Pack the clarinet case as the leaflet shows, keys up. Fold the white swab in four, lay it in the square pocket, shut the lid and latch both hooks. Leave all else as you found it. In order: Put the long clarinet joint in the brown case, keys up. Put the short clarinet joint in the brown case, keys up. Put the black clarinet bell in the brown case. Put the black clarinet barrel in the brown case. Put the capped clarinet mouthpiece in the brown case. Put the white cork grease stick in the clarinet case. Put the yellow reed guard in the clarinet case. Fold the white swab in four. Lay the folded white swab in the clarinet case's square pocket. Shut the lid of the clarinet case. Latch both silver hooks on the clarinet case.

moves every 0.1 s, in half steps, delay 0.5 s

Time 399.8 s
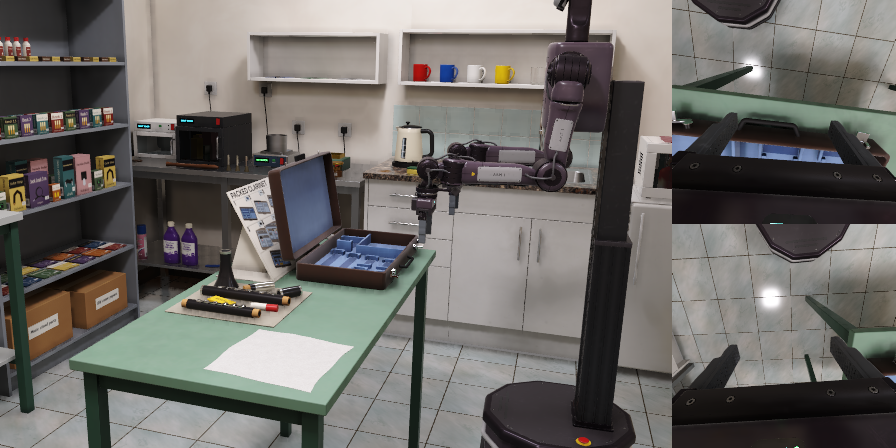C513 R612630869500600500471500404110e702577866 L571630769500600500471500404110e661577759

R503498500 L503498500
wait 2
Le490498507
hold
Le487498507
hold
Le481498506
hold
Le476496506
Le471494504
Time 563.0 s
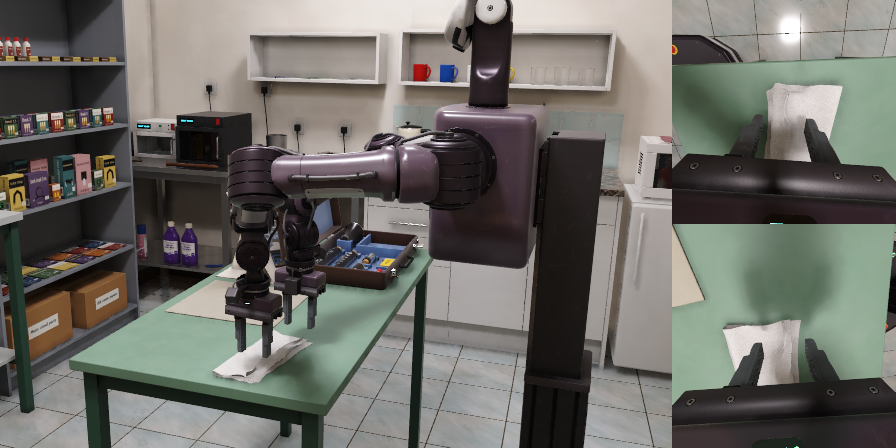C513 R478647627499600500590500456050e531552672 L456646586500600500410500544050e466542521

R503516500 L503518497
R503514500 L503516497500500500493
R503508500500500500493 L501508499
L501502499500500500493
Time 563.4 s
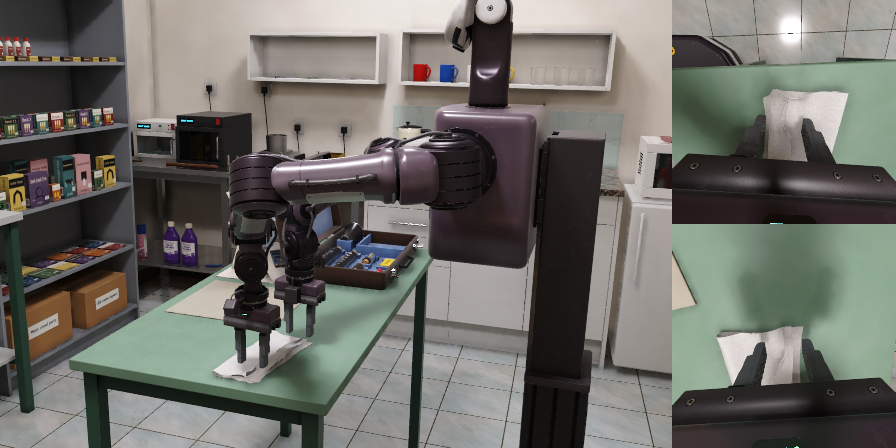C513 R478653627500600500590500456043e530554671 L455652585500600500410500544043e466545522

R501498499500500500494
L503498500500500500493
R501498499500500500493
L501498499500500500493
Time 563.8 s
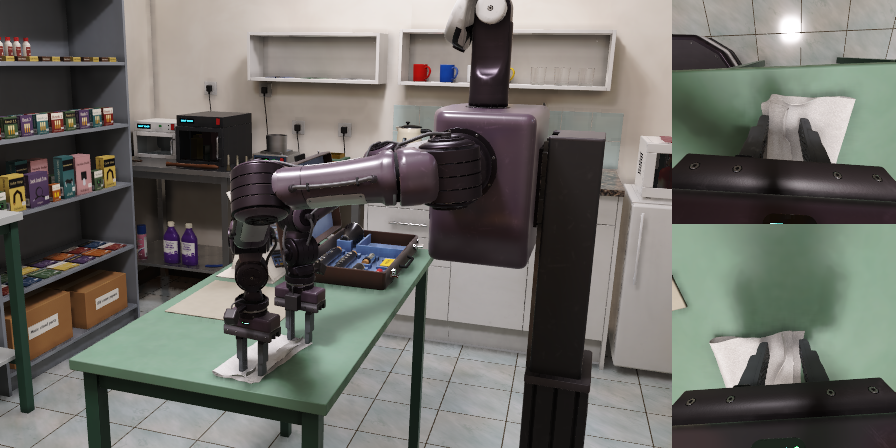C513 R478656627500600500590500456029e530556670 L455656585500600500410500544036e467548523

R503498500500500500494 L501498499
L501498499500500500494
R501498499501500501497
L503498500500500500497
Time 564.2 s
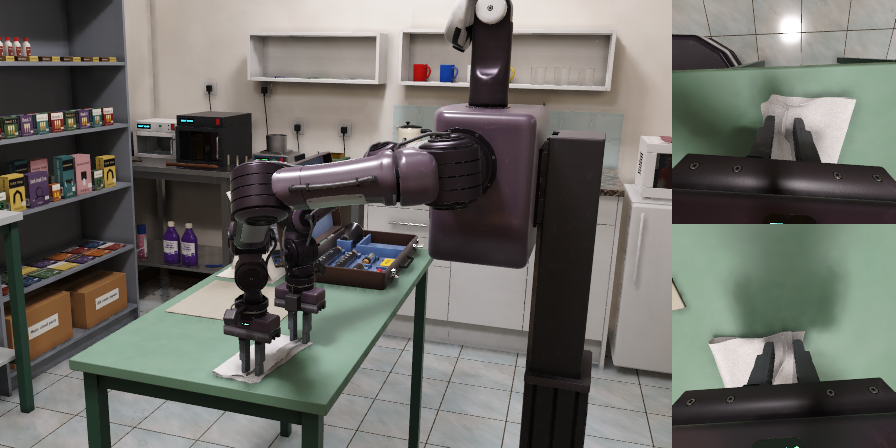C513 R478656627500600500590500456016e530557670 L455656585500600500410500544022e467548523

R503500500500500500497
L501500499500500500497
hold
R503502497
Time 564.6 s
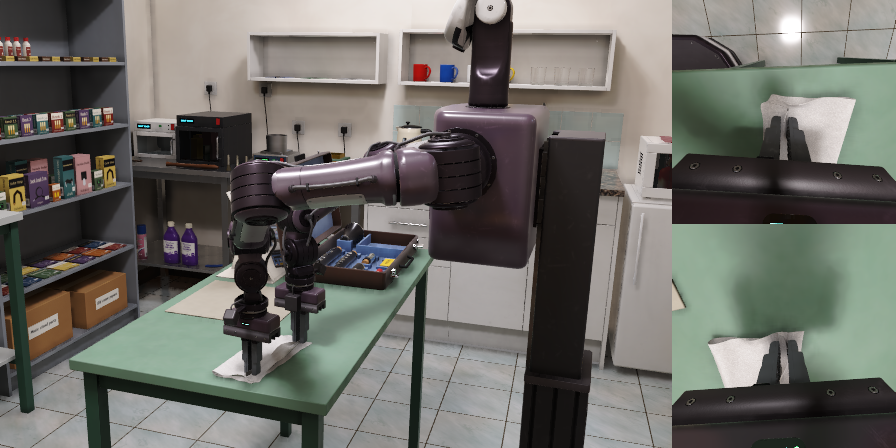C513 R478656627500600500590500456005e530557670 L455656585500600500410500544007e467548523

R503502497
hold
hold
R504488499 L504484499
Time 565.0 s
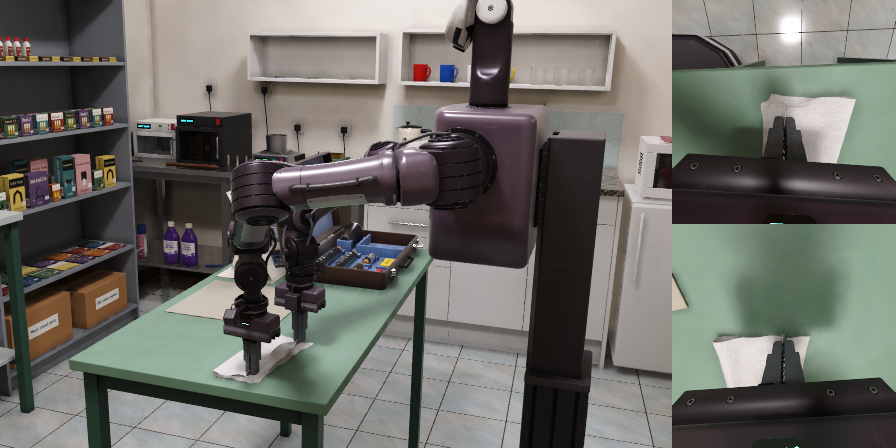C513 R478656627500600500590500456002e530556670 L455657585500600500410500544002e467548523

R506474497 L504470499
R501462499 L501462499
R499458501 L501458499
R491456505 L494456500
R483456511e489472497 L487456504
R477458513e485462492 L483456508e495474510
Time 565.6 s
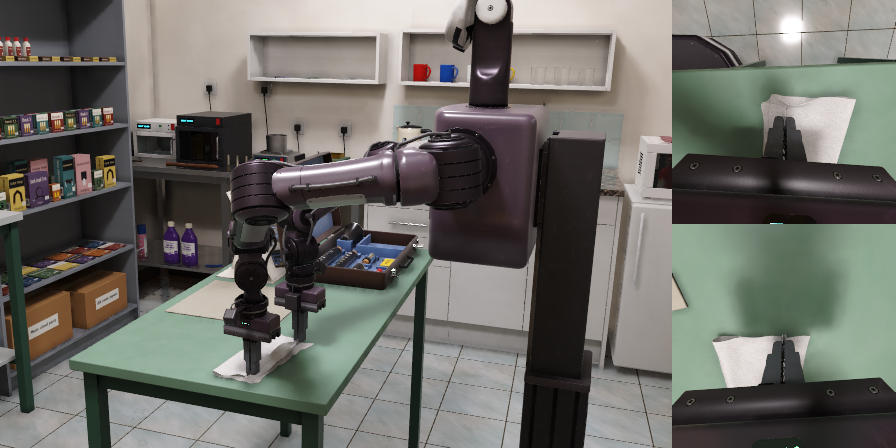C513 R478654627500600500590500456002e531555671 L455655585500600500410500545002e466546522

R474462513e482460489 L478458509
R475466512e485466489 L481464506
R483470511e490476493 L486470505
R491482505e495488494 L493480504
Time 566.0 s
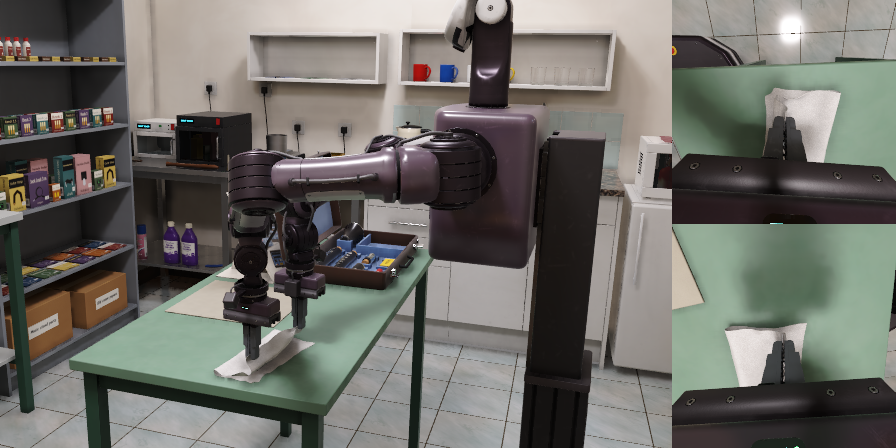C513 R477647628500600500590500456002e531552672 L454647585500600500410500544002e466543520

R499494501e495496494
hold
hold
hold
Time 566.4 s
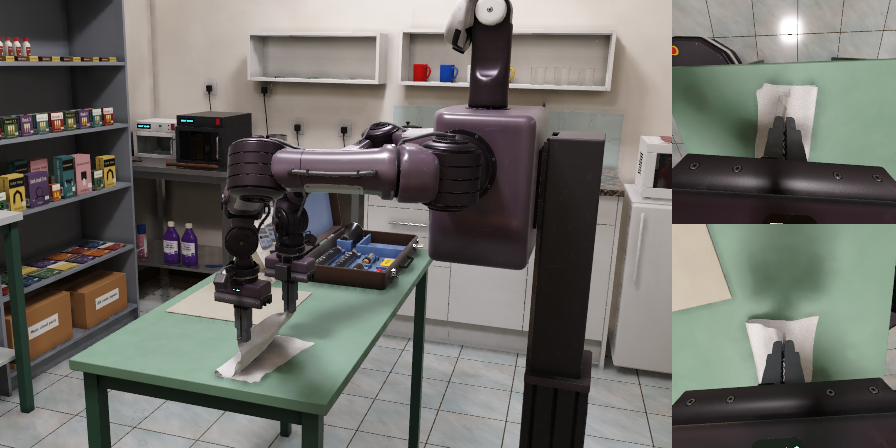C513 R472638631500600500590500456002e528544671 L450638587501600500410501544002e466538521

hold
R481486509501500504500e489480491 L478486512503500506500
R457474521505500509500e482466484 L454474523504500510500
R438474530505500512500e482476481 L438476530505500512500
R433486534505500512500 L431486534505500512500
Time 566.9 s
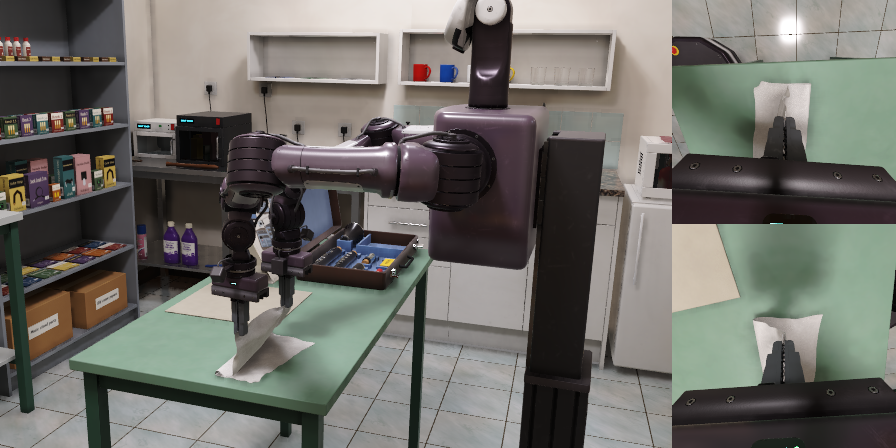C513 R470636632500600500590500456002e528542671 L449636588500600500410500545002e466537522

R433504534505500512500 L428502534505500512500
R435516533507500510500 L432514532505500512500
R444526527504500507500 L442526529504500507500
R454530521 L451530523
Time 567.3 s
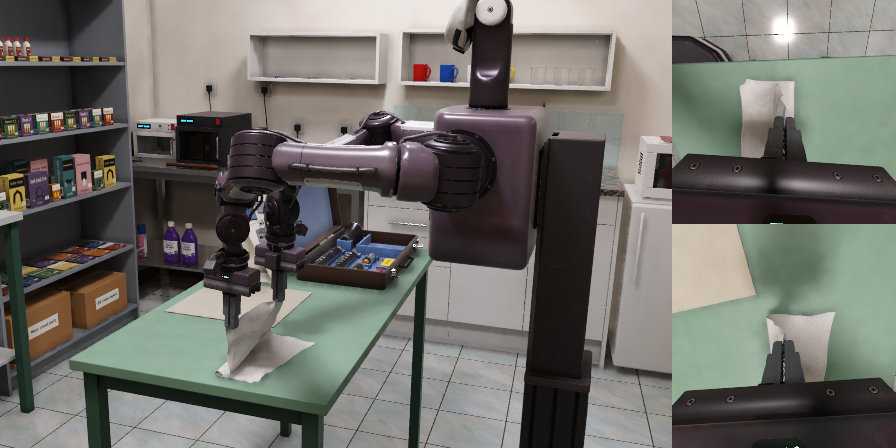C513 R464633635496600502590505456002e526538669 L442632591496600502411495544002e466535524

R464530517 L461532520
R472526514 L471528513500500503500
R486514508 L486514508
R499502501501500501500 L497502500
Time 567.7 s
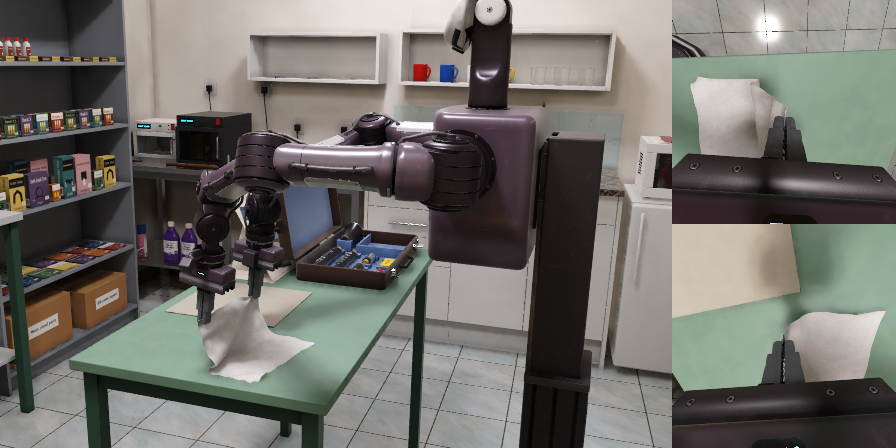C513 R449635642489599506589513456002e522538664 L426634599489599505411487544002e467537533

R504498499 L504498496501500501500
hold
hold
hold
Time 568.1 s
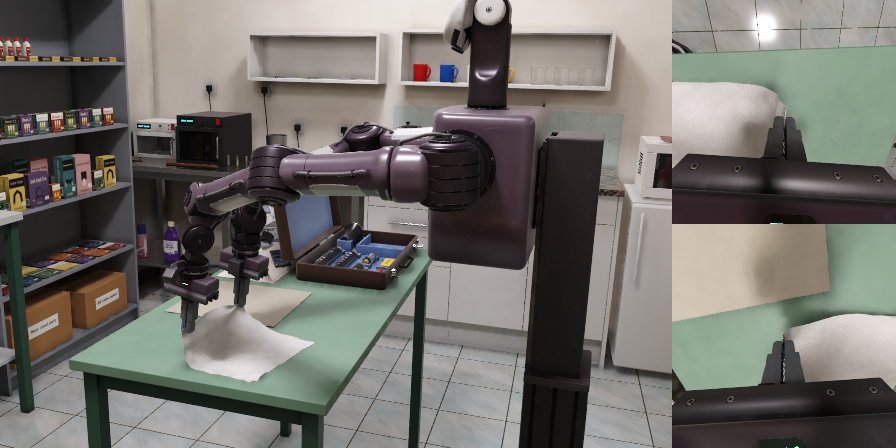C513 R440642646488599506589513456002e517544655 L417641603488599506411487544002e472545546

hold
L507500496
R506498500
L506498495
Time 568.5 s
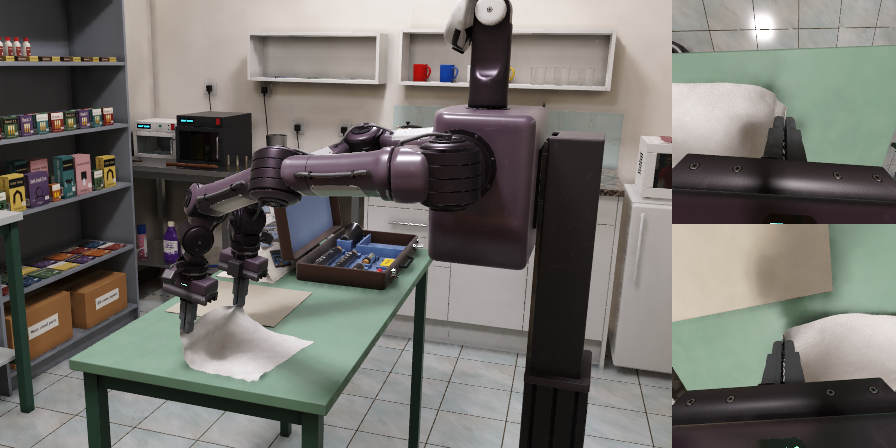C513 R440642646487599506589514456002e517544655 L417641603487599506411486544002e472545546

R504498499
hold
hold
R506498497 L507496496
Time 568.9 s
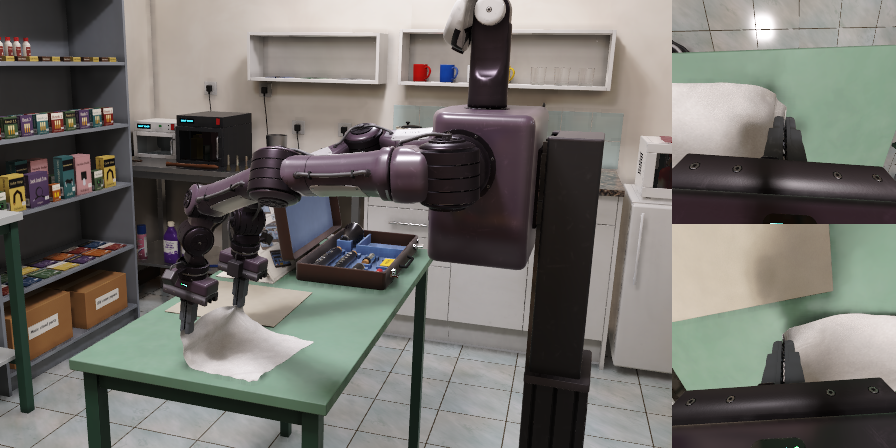C513 R440642646488599506589514456002e517544655 L417641603487599506411486544002e472545545

R523486490501500504500 L525486488501500501500
R543472479503500506500 L542474478503500506500e477468440
R558468471504500510500 L557468470505500512500
R568476468507500513500e533478548 L567476466507500513500
R571496468508500517500 L571498468509500516500
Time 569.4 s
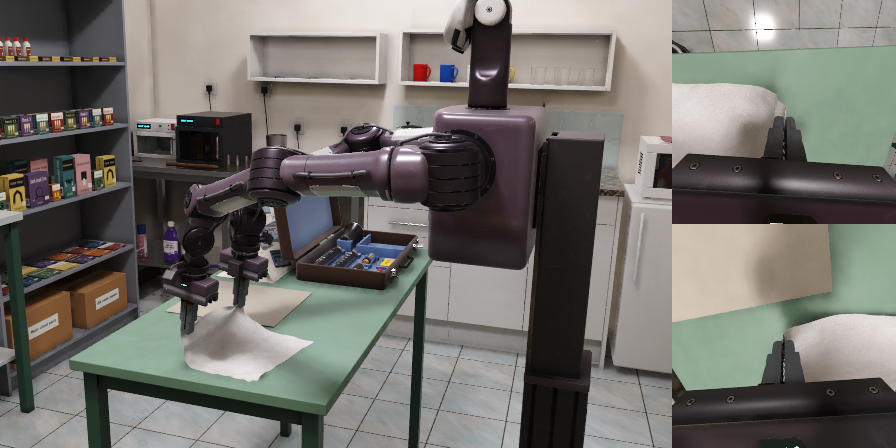C513 R441642646488599506589514456002e517544656 L418641603487599506411486544002e472545545

R569518466510500520500 L569518469512500522500
R564536469513500523500 L564536472512502525500
R558544471512500525500 L556544473512502525500
R553546475512500525500 L552544474512500525500e501524472
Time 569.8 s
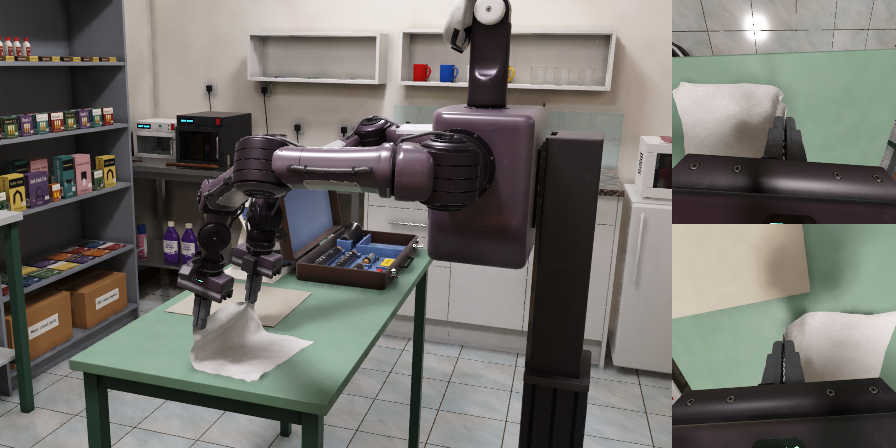C513 R450637642481598509588521457002e523540665 L427636598481598509412479543002e467539532

R548540478512500525500 L549540477512500525500
R545536478512500525500 L546536479513500523500
R542534478510500523500 L542534481512500522500
R535528482509500519500 L533528483509500519500
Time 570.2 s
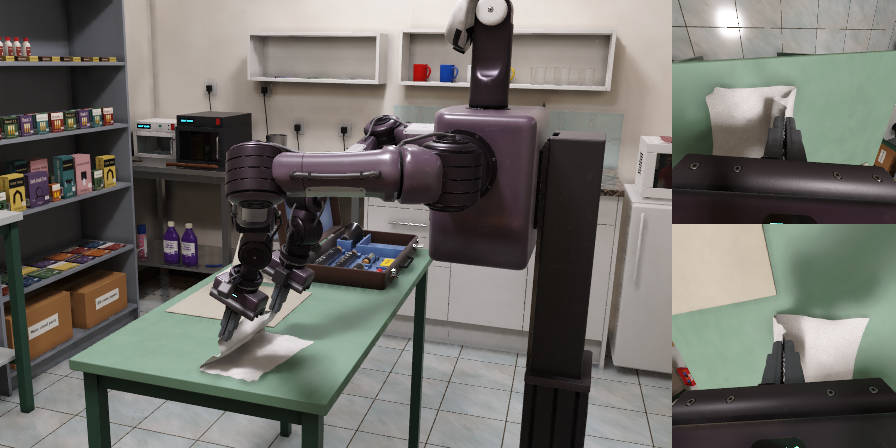C513 R464642635466592517583538459002e530541673 L441641591465592517418462541002e466540515

R527522488506498516500 L526522487506500516500e503528489
R516512494504498510500 L516512494504500510500e505524490
hold
hold
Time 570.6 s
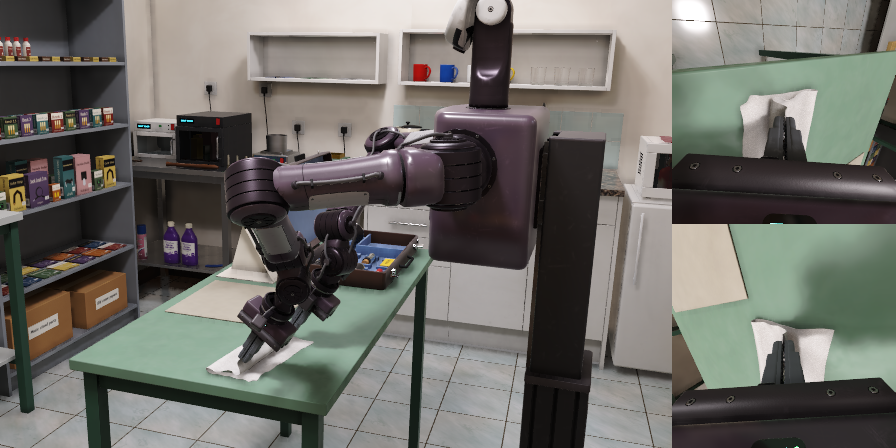C513 R475652629448582526573558464002e531550673 L452651586448582526427442536002e466547509

hold
hold
hold
R500498500 L500496500
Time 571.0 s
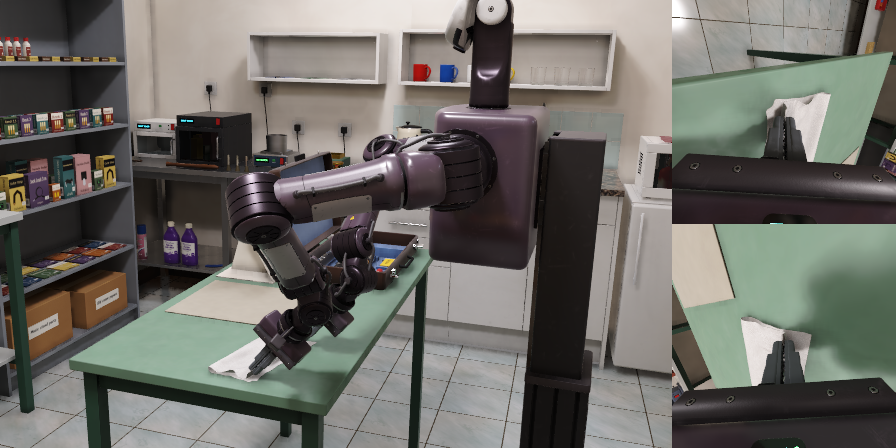C513 R479655627442576528569564466002e530553671 L456654584442577528431436534002e467551507

L499496501
R500498500
hold
hold
hold
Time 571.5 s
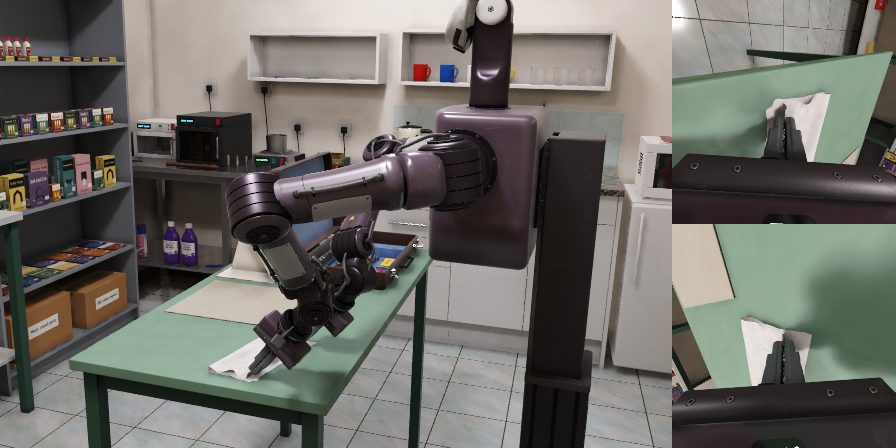C513 R479655627442577528569564466002e530553671 L455654584442577528431436534002e467551507

hold
R501498499500502500514 L501500499500500500514
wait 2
L503498500
hold
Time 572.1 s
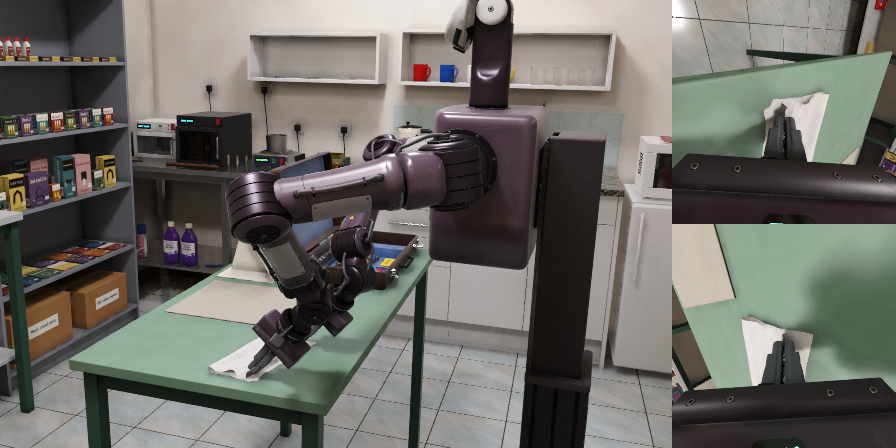C513 R479655628442577528569564466002e530553671 L455654584442577528431436534002e467551507

hold
R506494497500498500500e496492496 L506492497
R522472488501498499500e501496504 L520472490
R531452477502494496540e511502509 L529450479497504500540
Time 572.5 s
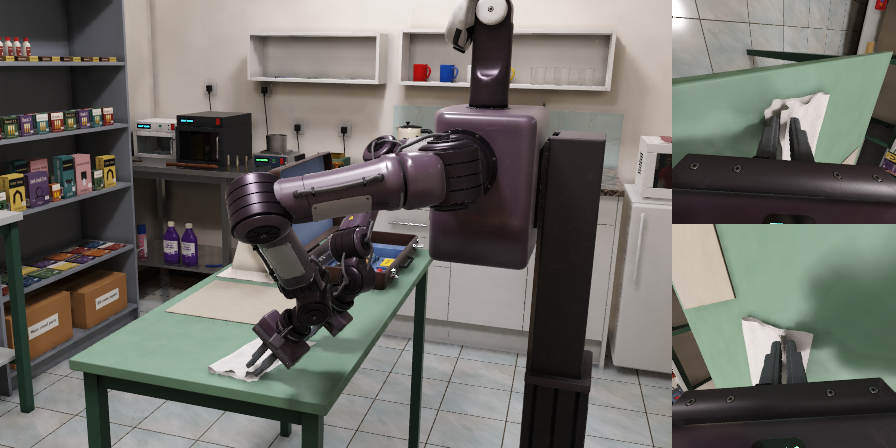C513 R478655627442577528569564466016e530554671 L455654584442577528431436534016e467551507

R518452470505484487540e499492501 L516432464492512500540
R500462465507476480540 L496424455486520497540
R485472465507472478540 L481428450480526493540
R479480468508470476535 L473432446478528493540
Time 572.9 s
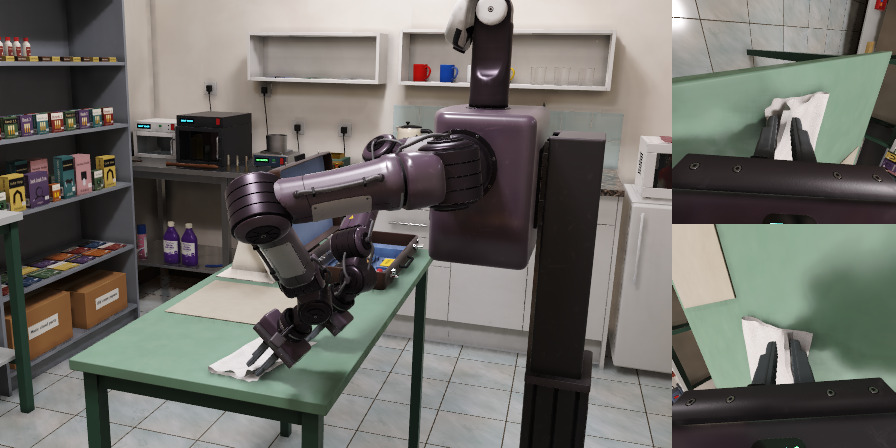C513 R480652626443577528569564467016e530553671 L457652583442577528431436534016e467550505

R479482471508472476500 L470432449479528495540e530462426
R481482471505472476500 L472432452479528498540
R481482471504470478500 L471436453479528498540
R481484474505470479500 L469436458479528500530
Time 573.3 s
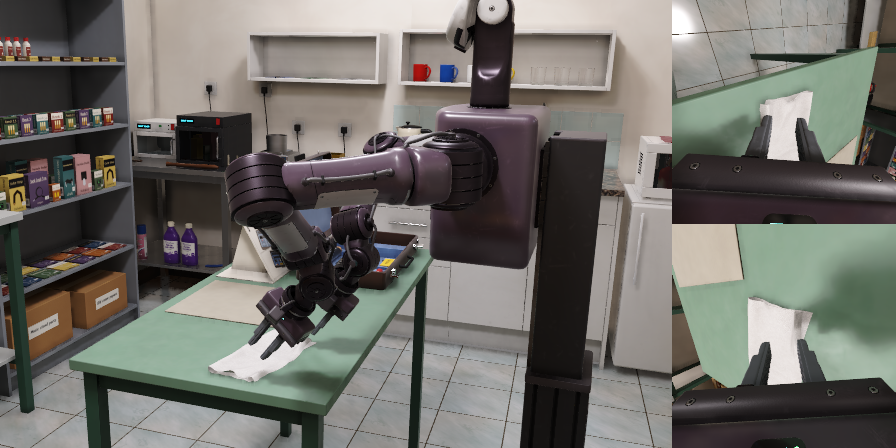C513 R481644619449583522581555481045e529550670 L457636574448581528436442550042e469539492

R477484472505470479500 L469438463479528503500
R477486472505470479500e476480468 L469440466480530505500
R476488473505468482500e477480466 L469444469481530506500
R474490475504468483500 L469444472481528509500
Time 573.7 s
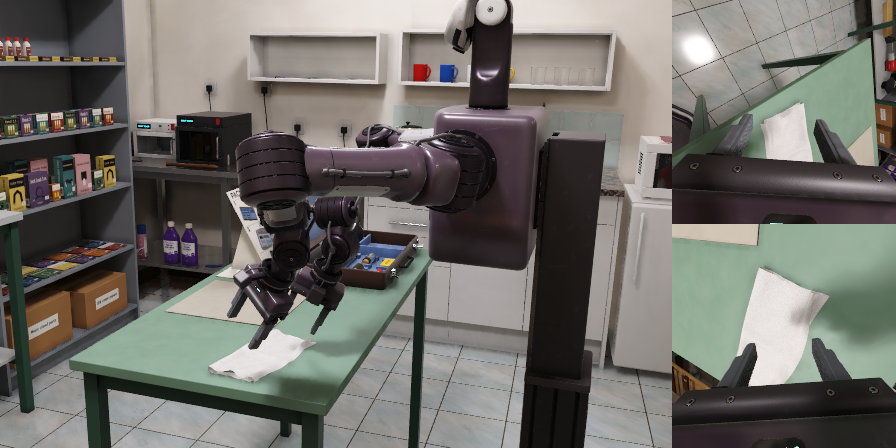C513 R476641614459590517591542500066e525546667 L451624565456586526446452569081e475532480

R473492473502468485500 L470446476483528511500
R471494475502466485500 L470448479483528511500
R470496476502466485500 L470450479484528512500
R469498475501466486500 L470450482485530514500
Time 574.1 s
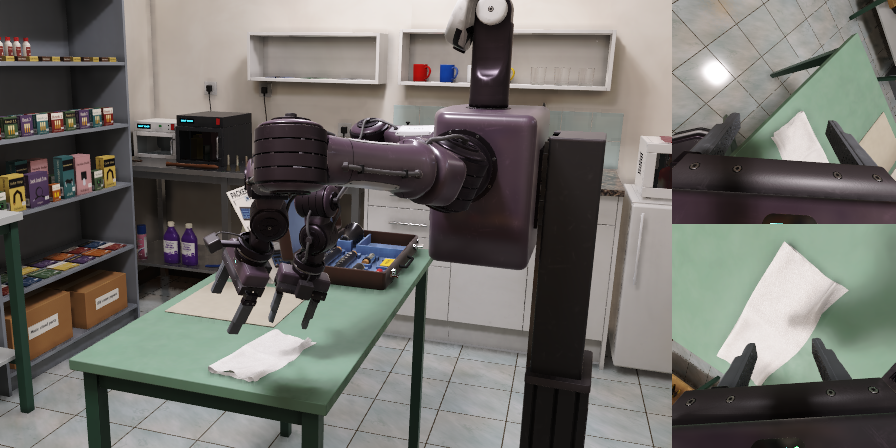C513 R470638607472595512593524527066e519541659 L442609555459589522467464587104e482525470

R469500475499466487500 L471452483485530514500
R467500476498464489500 L470452485484528515500e510486493
R466500477498464489500 L470452485484528515500
R466500477498466489500 L471452486485528514500
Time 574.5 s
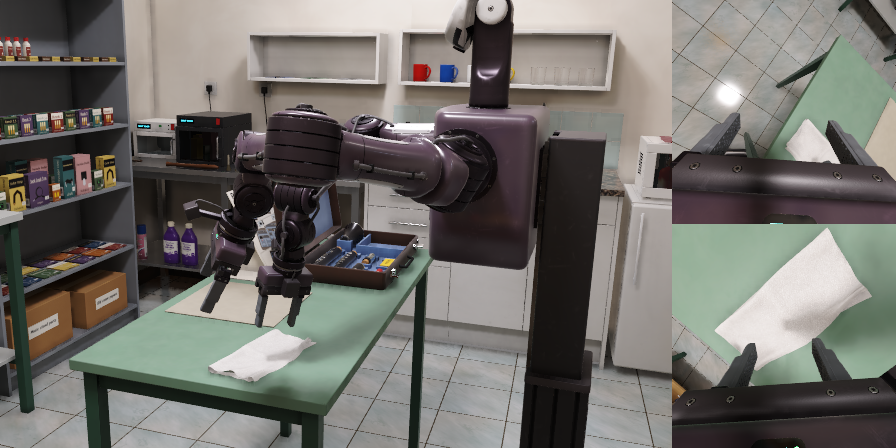C513 R463636601482598507586512550066e515539651 L435598550456588519490474596104e486523467

R468500477499468487500 L472454485485528514500
R473500479499470490500 L475458485487526512500
R478498485499476493500 L478462488488522511500
R485498489499482493500 L485470492491516508500
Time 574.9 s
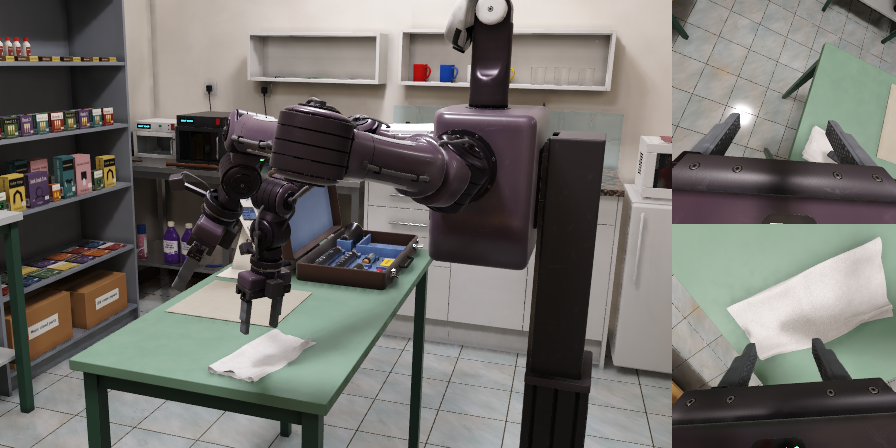C513 R456637596489599503572506569066e512539644 L429589547452585520511484598104e488521465

R494500497500490497500 L494482500494508505500
hold
R504498502
hold
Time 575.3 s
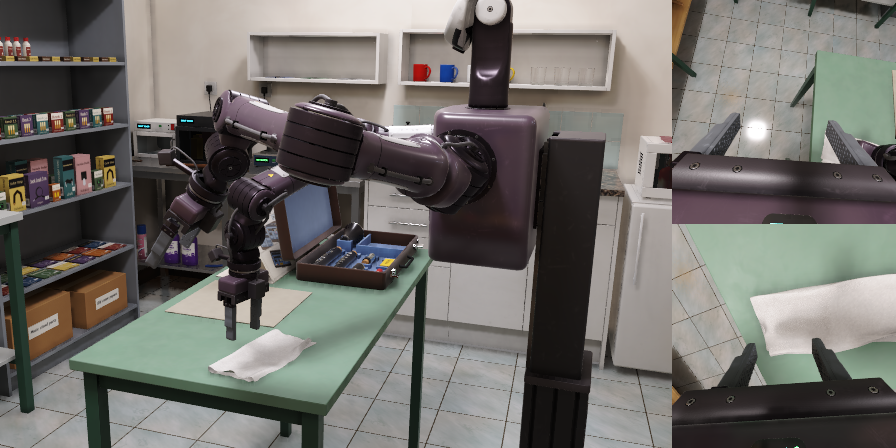C513 R448637591499600500553500585066e508540627 L421578543448582522534497594104e491520462

hold
R504498502
R506498503 L504500499
R507498502
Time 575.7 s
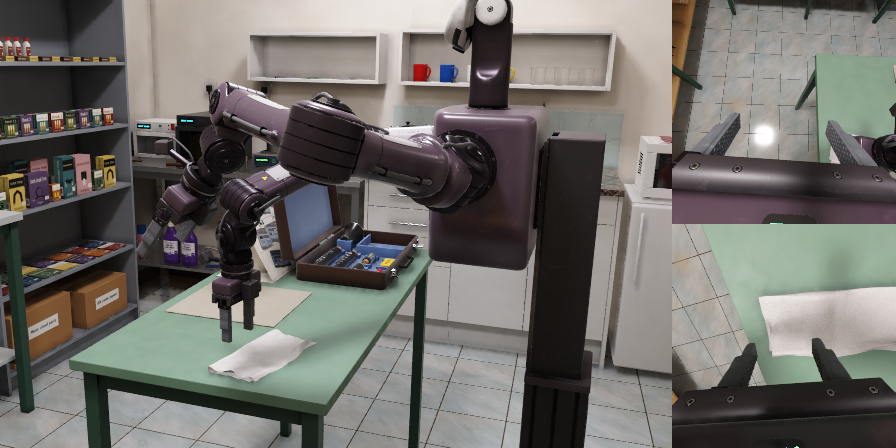C513 R447637590500600500549500587066e508541624 L420576542447582521538500593104e491520462

R507498502
hold
L504498502
hold
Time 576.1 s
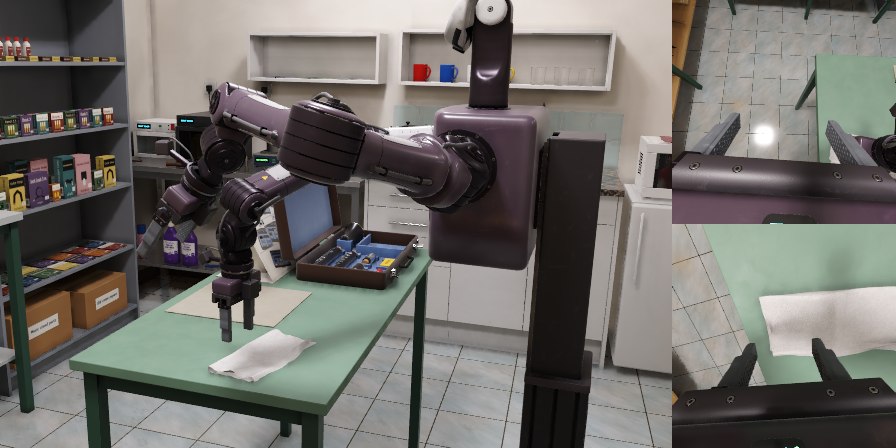C513 R447637590500600500549500587066e508540624 L420576542447582521538500593104e491520462

R504498504 B500500501
R507498510500502500500 B500500504
R508498517500504500500 B500500508
R509498524500506500500 B500500512
R510498529500506500500 B500500515
R511498533500506500500 B500500517
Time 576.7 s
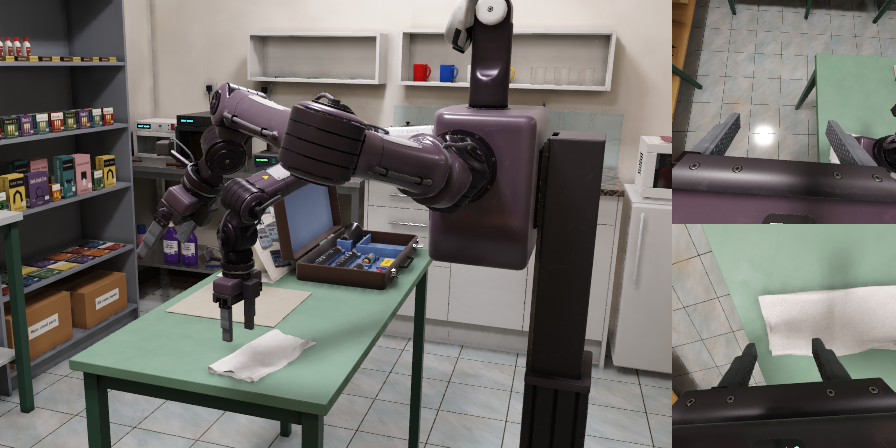C513 R447637590500600500549500587066e508540624 L420577542447582521538500593104e491520462

R513498537499508501500 B500500519
R512498540499508501500 B500500520
R514498542500508500500 B500500521
R512498540500508500500 B500500521
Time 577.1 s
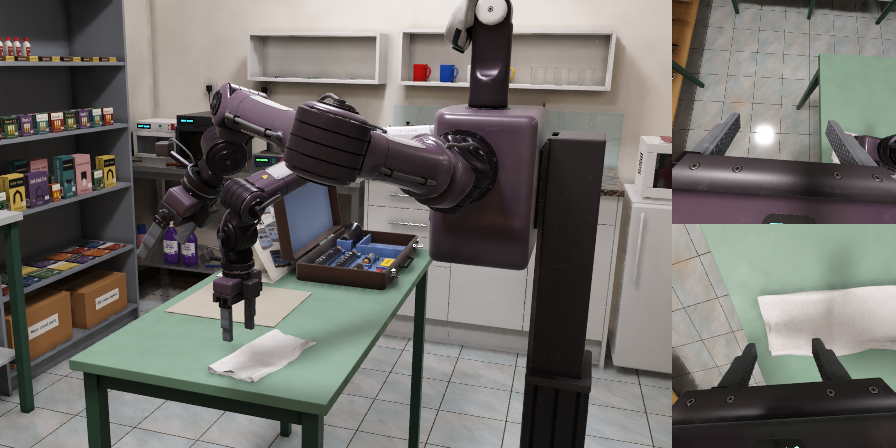C513 R447637590500600500549500587066e507540626 L421577539446582520535500594104e494520460

R513498537500508500500 B500500520
R511498533500508500500e503492521 B500500518
R510500529500506500500 B500500515
R509500524500504500500 B500500512
